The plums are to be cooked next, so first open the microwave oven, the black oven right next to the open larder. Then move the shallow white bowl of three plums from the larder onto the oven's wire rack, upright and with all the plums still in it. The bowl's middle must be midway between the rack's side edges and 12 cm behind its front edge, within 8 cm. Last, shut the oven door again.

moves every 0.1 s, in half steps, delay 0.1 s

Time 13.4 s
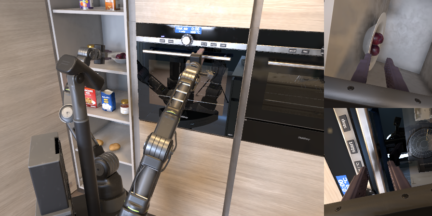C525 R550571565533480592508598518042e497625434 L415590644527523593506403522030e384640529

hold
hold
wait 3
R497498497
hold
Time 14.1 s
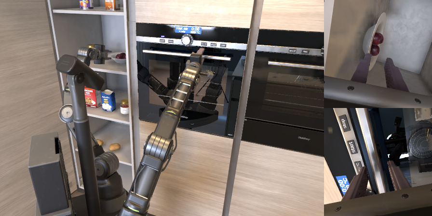C525 R550570565533480592508598519042e497625435 L415590644527523593506403522030e384640529

hold
hold
R501498496502500501467
hold
hold
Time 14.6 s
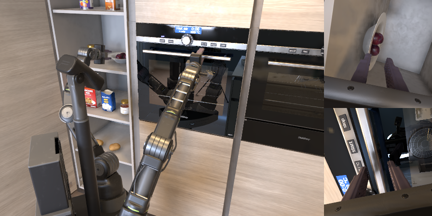C525 R550570565533480592508598519042e497625435 L415590644527523593506403522030e384640529

hold
hold
hold
hold
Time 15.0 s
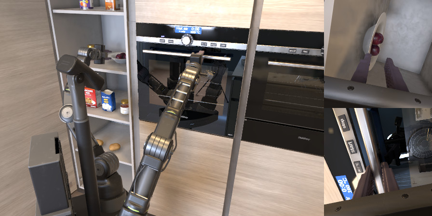C525 R550571565533480592508598519018e497625434 L416590644527523593506403522030e384640529

hold
R496498488500500500500
R489500473497500501500
R481504453495498502500
R474510435492496504500 L498496495500500500500
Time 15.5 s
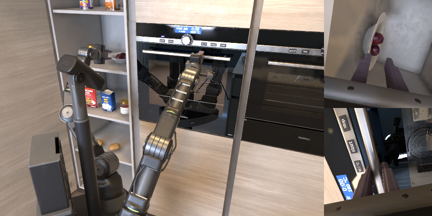C525 R549571564533480592507598519018e496623431 L416590644527523593506403522030e384640529

R467516420490494503500
R463524408488494504500
R461532403483492505500
R461540403480490508500
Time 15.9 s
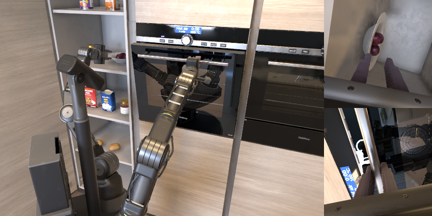C525 R543575548531487594505599512016e492616411 L416590644527523593506403522030e385640529

R462544405478492507500
R461550407478492509500
R462558410478490509500 L499498496
R464562412478490509500
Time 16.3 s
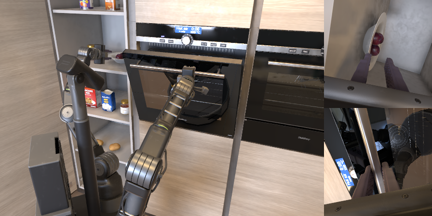C525 R535583531526498597501600502019e486615389 L416590644527523593506403522030e385640529

R465568415478492509500
R467574420478492509500
R468580423478494509500
R471584428480494510500
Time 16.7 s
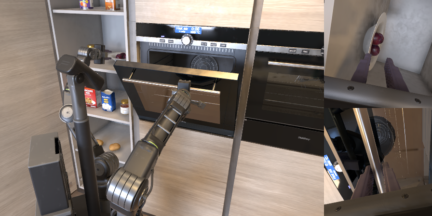C525 R527599510519514597495599487021e477618373 L415590644527523593506403522030e385640529

R473590433477496511500 L502504505
R476594438477498511500 L508514520
R478598443475500510500 L513522534500502500500e506512524
R480600448478500507500 L517530547e512514532
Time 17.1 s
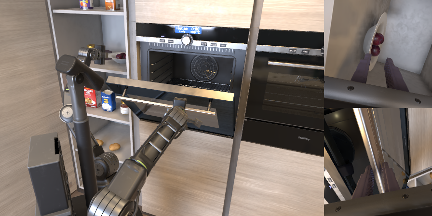C525 R521614496515526595490596475020e468624361 L416591645527523593506403522030e385641530

R483604453478504507500 L521532554e516512531
R486606457479506505500 L520528556
R488606462480508503500 L518524551500502500500
R491606467480512501500 L514518539
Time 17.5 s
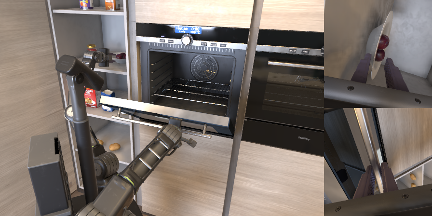C525 R516635484515541590485591462016e459630354 L419597656528523593506403522030e389643537

R495598473481512500500e467514492 L510510531
R497588478481512500500e473508499 L509508527
R499572485483512500500 L512508526
R502556490484510498500 L510506525
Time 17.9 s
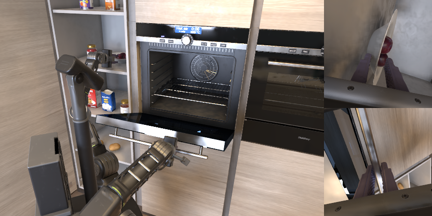C525 R513658476523552582480585451016e451634351 L422602665529524593507403523030e393644542

R502536494487506500500 L508502520
hold
hold
hold
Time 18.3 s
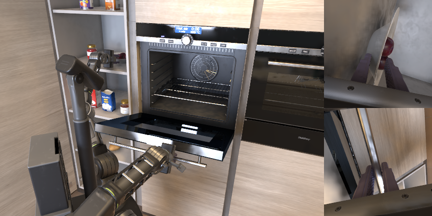C525 R513665474527556578479583448018e448635352 L423603670529524593507403523030e397644545

hold
hold
L503498499
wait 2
L503500503500500500470
L504500508
hold
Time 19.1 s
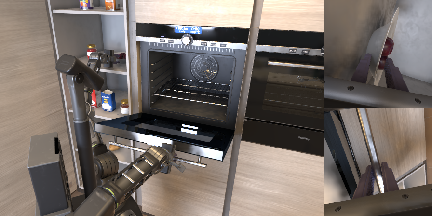C525 R513665474527556578479583448018e448635352 L424603670529524593507403523030e397644545

hold
hold
hold
L503494499502500501500
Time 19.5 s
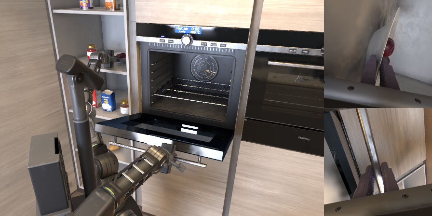C525 R513665474527557578479582448018e447635352 L424603671529524593507403523010e398644546

L503492499
L503484499507500498500
L503474499512500496500
L502468501515500495500
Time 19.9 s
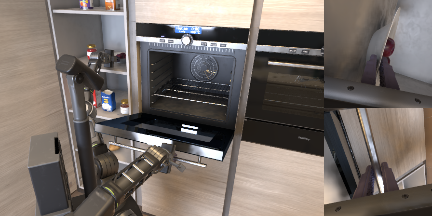C525 R513665474527557578479582447018e447635352 L424603671529524593507403523010e399643546

L502468501517500495500
L502470501519500494500
L501472498519500494500
R504504501 L501478498517500495500
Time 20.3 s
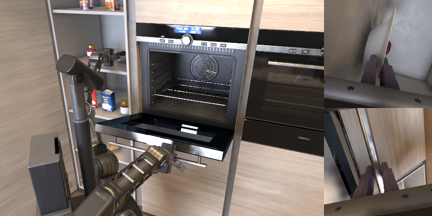C525 R513665474527557578479582447018e447635352 L424598671529515595504401514010e396644545

L503480497515502495500
L501486498512502496500
L503490499509500499500
L503494499
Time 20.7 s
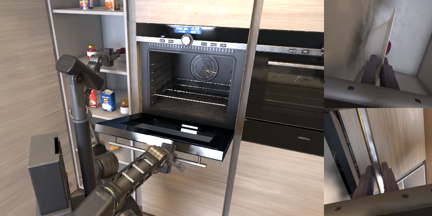C525 R513665474527557578479582447018e447635352 L424595671530507595501400506010e393646544

hold
L501494498505500498500
hold
hold
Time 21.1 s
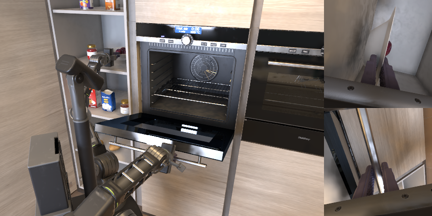C525 R513665474527557578479582447018e447635352 L424595671530506595502400506010e392647544

hold
hold
L502492501
L501490503
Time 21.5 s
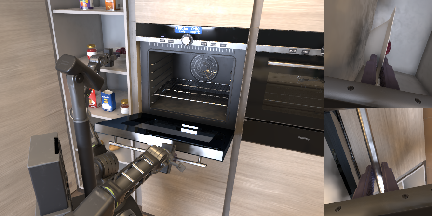C525 R513665474528557577479582447018e447635352 L424595671530506595502400506010e392647544

hold
hold
hold
L495492483
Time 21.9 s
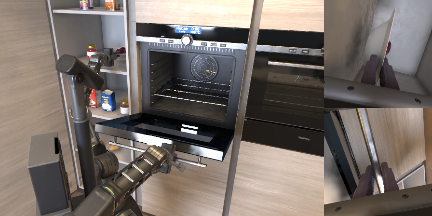C525 R513665474528557577479582447018e447635352 L424594671530506595502400506010e393646544

L489492466
L482490451e453510470
L477490439e448510462
L472490424e441514451
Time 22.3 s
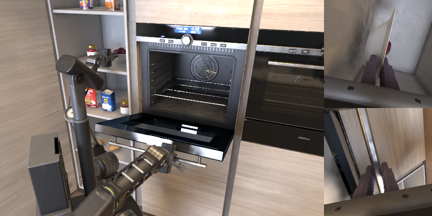C525 R513665474528557577479582447018e447635352 L421594665529506595502400506010e387647539

L467488414e439516444
L466486405e443518441
L465486402e447522440
L464486400507502498500e452526444
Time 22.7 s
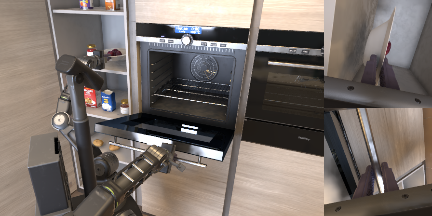C525 R513665474527557577479582447018e447635352 L413593644530506595502400506010e374650527

L465486398e458526446
L468484399e464526447
L468484399504502499500e471522451
L472486396505504498500e473526452
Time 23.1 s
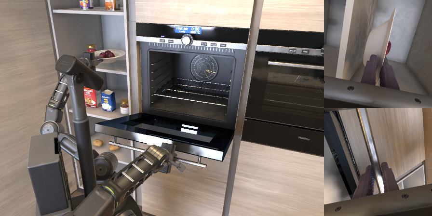C525 R513665474528557577479582447018e447635352 L406591621531506595502400506010e365655514

L473486397507504498500e475528453
L478486396507504498500e480526456
L482486396505506498500
L492490393505508498500e486518438
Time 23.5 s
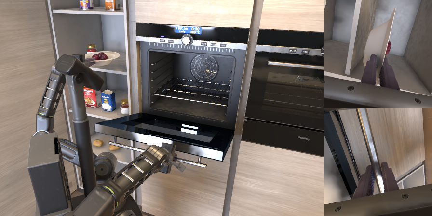C525 R513665474528557577479582447018e448635352 L400589598534506594502400506010e361660503

L503494393507510498500e490514428
L521502395507516498500e492518433
L540510402505520498500e495522437
L561518414505524498500
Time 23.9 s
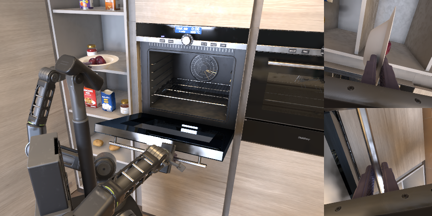C525 R513666474528557577479582447018e448635352 L402589575544505590502400505005e359664489

L578524426505528498500
L589532443505530498500
L597534456505530498500
L601536468504528499500e492528529
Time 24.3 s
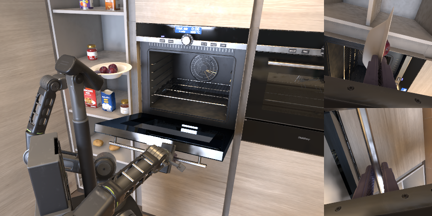C525 R513666474528557577479582447018e448635352 L420597560561505579504400504004e357670485

L604536478503528499500e493524538
L602536488503528497500e495520543
L604536495504526495500e499514544
L604536501504524495500e501508543
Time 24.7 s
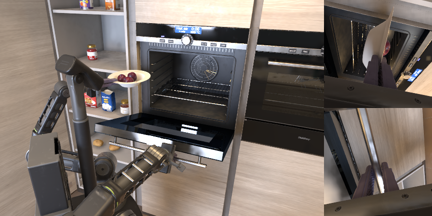C525 R513666474528557577479582447018e448635352 L440604556575506566505400503004e355675492

L601534509503522497500e505500546
L601532515503520497500e508490548
L601530522501518496500e511482546
L597526531501514496500e513474545
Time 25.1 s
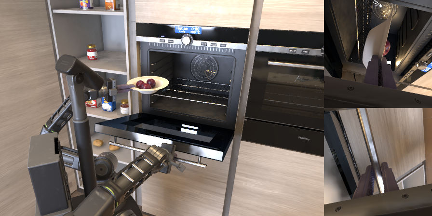C525 R513666474528557577479582447018e447635352 L465614559586506551506400502004e356674502

L594524540501512496500e518466545
L591520548502508494500e525458543
L587516555504506495500
L582512562
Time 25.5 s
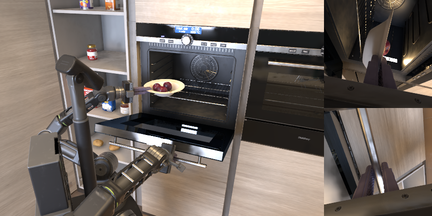C525 R513666474528557577479582447018e447635352 L486620568590506544506400502004e360666512

L577508568
L575504574
L572502577501498496500e555440541
L572500577e560446545
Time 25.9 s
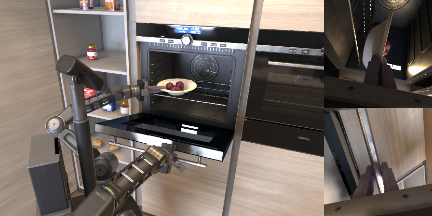C525 R513666474528557577479582447018e447635352 L502623581590506542506400501004e370652520

L572500577e565452545
L569500574502498494500e567462543
L564500570e566470541
L555502560
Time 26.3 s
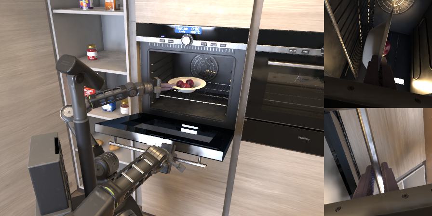C525 R513666474528557577479582447018e447635352 L520625599590507543506400502004e384642531

L544502550
L534504540
L527506531
L517512523503498497500
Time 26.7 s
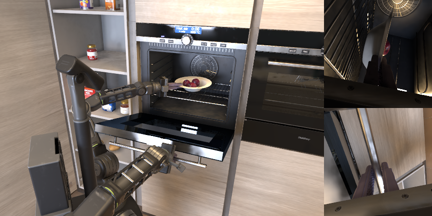C525 R513666474528557577479582447018e447635352 L530628609590507543506400502004e395639539

L510518514503498499500
L504518506500500500500
L502516501499500502500
L499514502499500502500
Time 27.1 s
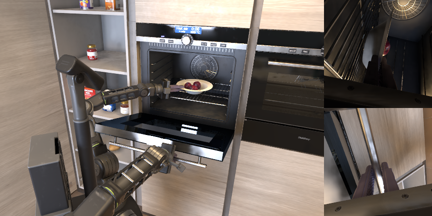C525 R513666474528557577479582447018e447635352 L532633612589510544510401503004e398639541

L500512500500500500500
L500508500
hold
L503506499499500502500
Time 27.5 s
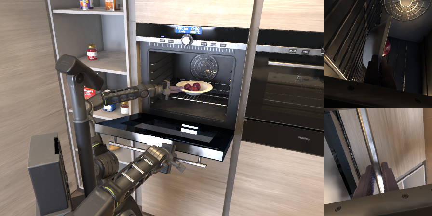C525 R513666474528557577479582447018e447635352 L531635612589510544510401503004e398639541

hold
L503508499497500503524
hold
hold
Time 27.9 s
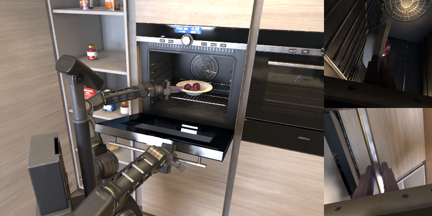C525 R513666474528557577479582447018e447635352 L531635612589511544510401504004e398639541

hold
hold
hold
L500500500
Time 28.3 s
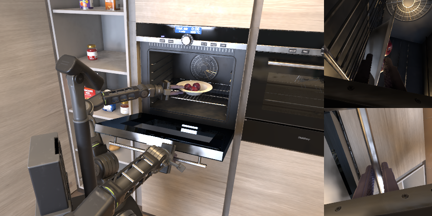C525 R513666474528557577479582447018e447635352 L532636612589512544511401505028e398639541

hold
L499498497
L483494489
L463488480
L441482470500498500500e446518474
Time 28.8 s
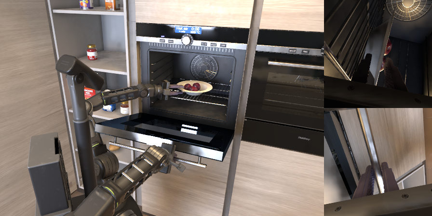C525 R513666474528557577479582447018e447635352 L530635611589512544511401505028e397639540

L425478460499496502500e434522464
L416476457499496502500
L411476457499494502500
L407478464497492501500
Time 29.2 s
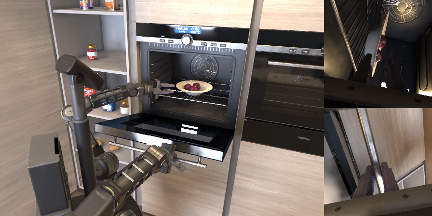C525 R513666474528557577479582447018e448635352 L514630603588512546511401505028e383643532

L405480470497492501500e441546457
R504502501 L402484477499492502500e445554463
R504500501 L399486485499490504500e450552461
R504484506501496503500 L398488493497490503500e460548464
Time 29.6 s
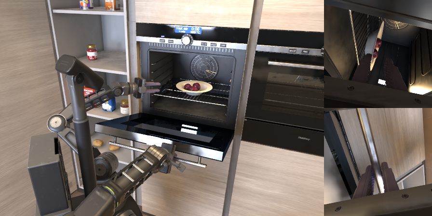C525 R513666474527557577479582447018e448635352 L492626596584513552511401507028e370652521

R505464510506494502500 L397490501497488503500e465546466
R507440517509490503500 L397492509499488504500
R507426522514488503500 L396494516499488502500
R510410531519488500500 L400498523497488501500
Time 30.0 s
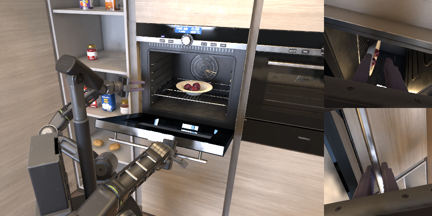C525 R513659476523555580479583449017e451633352 L469624596579515559513401509028e362662513

R514398537522488499500 L408500526497488503500e488526485
R518394545520490497500 L429500525497490503500
R520396550520492497500 L452502521499494502500
R523396555521494495500 L476502513
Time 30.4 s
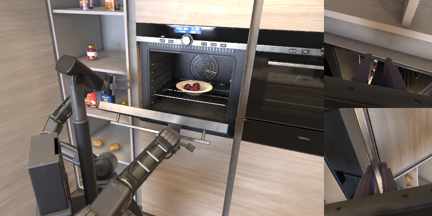C525 R515641482516545588483589457015e460629355 L450623600574517565513401511028e359668509

R524398558522496493500 L494500504
R526400563524500492500
R527404565525502490500
R531408568525504490500
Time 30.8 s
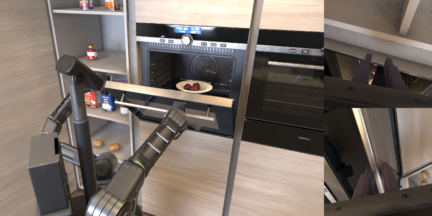C525 R520617495514532594488594469019e469623364 L446623602573517566513402511028e358669509

R532414571525504490500
R533418574525506490500
R534424576523508489500
R535428579523508489500
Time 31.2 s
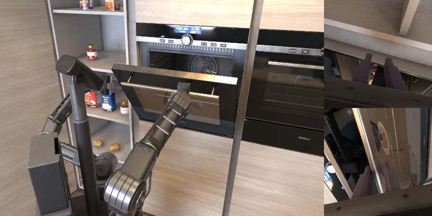C525 R526601509518519597493598482021e478617376 L446623602573517566513402511028e358669509

R537430581523508489500
R538438584520508492500
R539442586520508492500
R539450586520508492500
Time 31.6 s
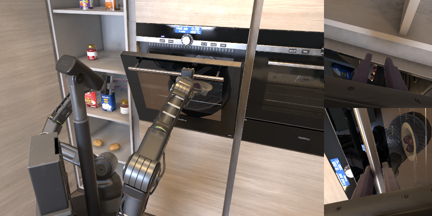C525 R535584530525502597499600498019e488615392 L446623602573517566513402511028e358669509

R540456585517508493500
R535464574515508495500
R530472564515506495500
R525480549512504496500
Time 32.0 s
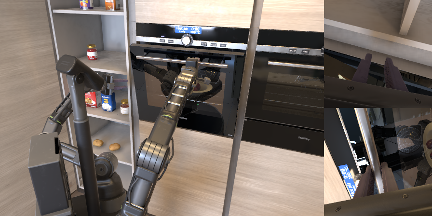C525 R542576547530491595503600508017e494617413 L446624603573517566513402512028e358669509

R520484539508504496500
R519486535510504495500
R518488532510502495500
R514488526510502497500
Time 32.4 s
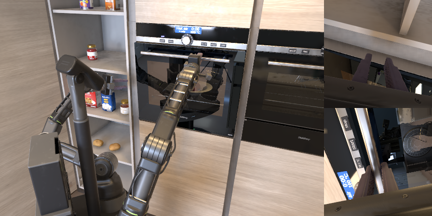C525 R547572560533485593506599514017e496621427 L446624603573517566513402512028e358669509

R512490519510502497500
R507492509
hold
hold
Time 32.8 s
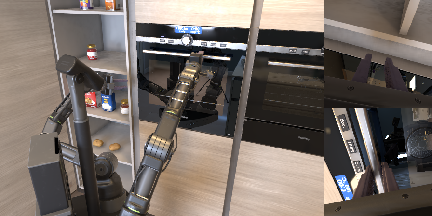C525 R549571565533482593507598517018e497625435 L446623602573517566513402511028e358669509

R504494499
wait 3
L501500498
L501502496
hold
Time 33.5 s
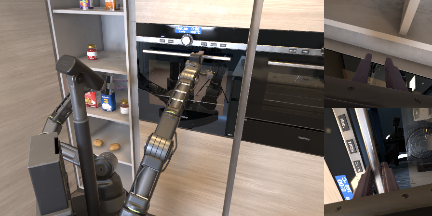C525 R549571565533481592507598517018e497625434 L446624602573517566513402511028e358669509

hold
hold
R504494499504500499524
hold
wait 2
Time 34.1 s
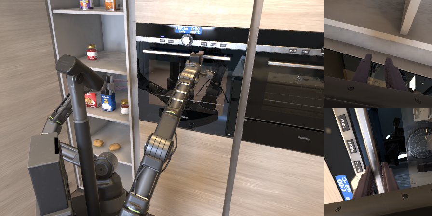C525 R550571565534481592507598518021e497625434 L446624602573517566513402511028e358669509

R504502501503500499500
hold
hold
hold
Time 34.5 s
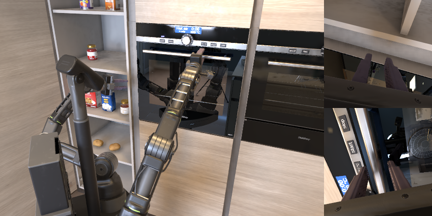C525 R550571565533479592508598519042e498626435 L446624602573517566513402512028e358669509

R496500488
R490504469 L501498498
R482508449
R476512432
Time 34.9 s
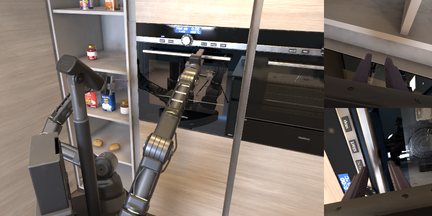C525 R549571563533479592508598519042e497623430 L446624602573517566513402512028e358669509

R474516425
R473516427
R478514437
R482510449
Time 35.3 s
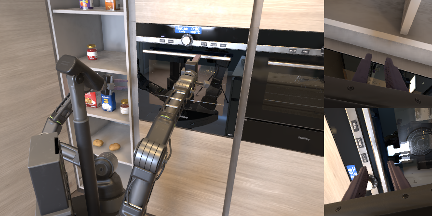C525 R543575545533478592508598520042e491616410 L446624602573517566513402511028e358669509

R490508469
R497502486
hold
hold
